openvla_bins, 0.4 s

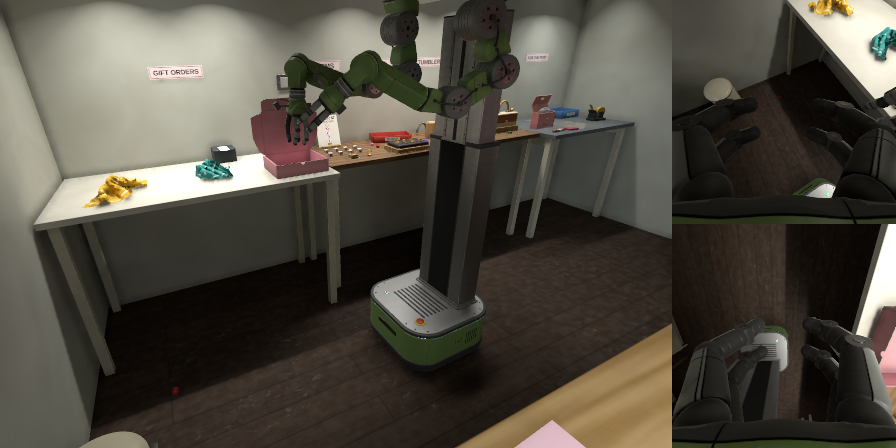R -148 -317 1363, -5 92 38, -47 -36 81, 41, tips 19 -29 146, 18 28 146, -18 29 146, -18 -29 147. L -100 -307 1123, -75 59 31, 4 -42 91, 54, tips 18 35 135, 18 -34 135, -18 -35 134, -18 35 134. Base. Camera 1319, -3 -91 -42

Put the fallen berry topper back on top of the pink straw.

128 128 128 128 128 128 83 128 128 128 128 128 128 128 128 128 128 128 128 128 128 128 128 128 128 108 128 128 128 128 128 128 128 128 128 128 128 128 198 126 128
